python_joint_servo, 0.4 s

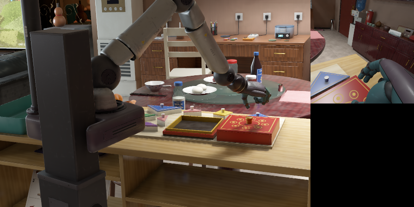R joints 25 53 5 92 1 -22 26, 693 -209 138, 48 16 -86, 68 -69 25, 46, tips 15 16 124, 24 77 125, 6 78 125, -10 41 66, -21 39 59. Torso joints 760. Base. Camera -996 -1001 639, 77 58 -26, 59 -80 -5
arm.servo_j([0.438, 0.918, 0.091, 1.613, 0.024, -0.389, 0.451])
arm.gripper.move(0.046)
arm.move_thumb(0.015, 0.016, 0.124)
arm.move_index(0.024, 0.077, 0.125)
arm.move_middle(0.006, 0.078, 0.125)
arm.move_ring(-0.010, 0.041, 0.066)
arm.move_little(-0.021, 0.039, 0.059)
torso.move(0.760)
base.move(0.000, 0.000, 0.000)

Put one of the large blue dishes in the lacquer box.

arm.servo_j([0.135, 1.147, -0.215, 1.126, 0.256, -0.018, 0.373])
